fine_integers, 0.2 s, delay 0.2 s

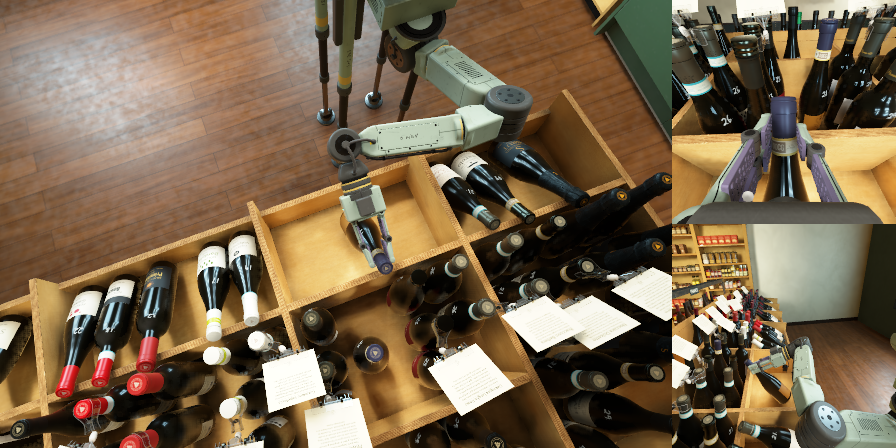R 738 -311 1075, 94 -1 -34, -3 -100 -3, 29. Camera 807 -438 1908, -20 8 -98, 35 94 0
73797,-31104,107517,-25632,647,-17964,2857

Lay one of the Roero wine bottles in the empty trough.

73193,-31220,104698,-27449,681,-15107,0
